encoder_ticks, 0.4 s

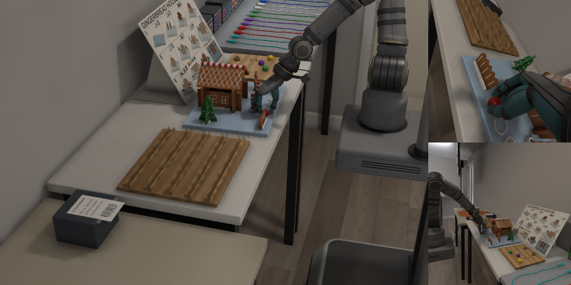R joints -87 -26 -86 140 -25 11 -13, 402 48 869, 0 0 -100, 86 50 0, 16, tips 12 25 105, 18 53 106, 3 53 105. Torso joints 488. Base. Camera 104 1679 1734, 24 -83 -51, -96 -26 -2
1060,1753,1067,3645,1763,2170,1897,16,12,25,105,18,53,106,3,53,105,488,0,0,2048

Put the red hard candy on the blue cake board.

1058,1754,1064,3645,1763,2169,1897,19,12,23,105,18,55,106,3,55,105,488,0,0,2048
